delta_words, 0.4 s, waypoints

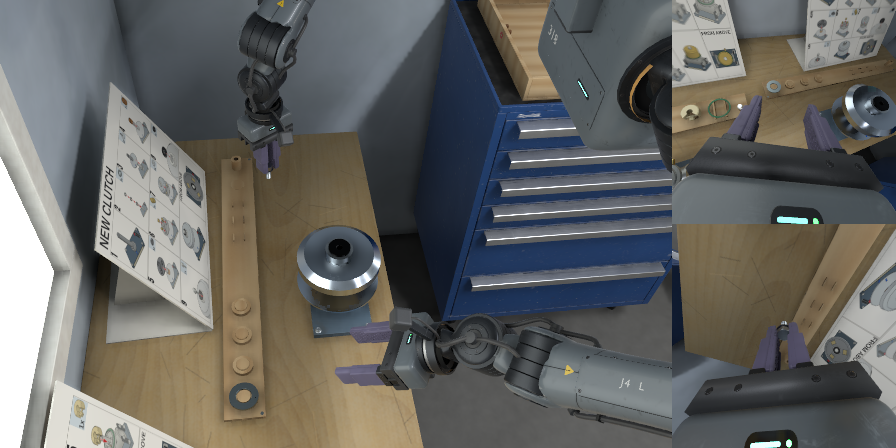R -108 932 978, 0 100 0, -77 0 -64, 16. L 53 858 503, -78 57 26, 31 0 95, 60. Base. Camera 1073, 2 75 66, 100 -3 0

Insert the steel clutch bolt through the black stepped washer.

R right 66 up 31 near 98 ccw 24 close 6 L right 0
